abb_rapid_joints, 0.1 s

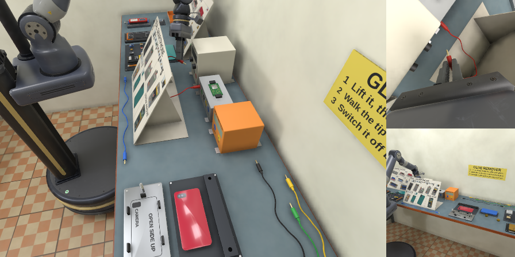R joints 15 49 71 -28 72 45, 514 -219 132, -27 -39 -88, -67 -58 46, 10. Torso joints 513. Base. Camera 189 -987 602, 30 60 -74, 89 -45 0
MoveAbsJ [14.5,49.3,71.1,-27.7,72.4,44.5], vmax, fine, tool0;
g_MoveTo 9.9;
Set_torso [513.4];
Set_base [0.0,0.0,0.0];

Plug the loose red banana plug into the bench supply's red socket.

MoveAbsJ [11.1,49.6,74.7,-35.0,69.2,46.6], vmax, fine, tool0;
g_MoveTo 0.3;
Set_base [0.0,-0.2,0.0];
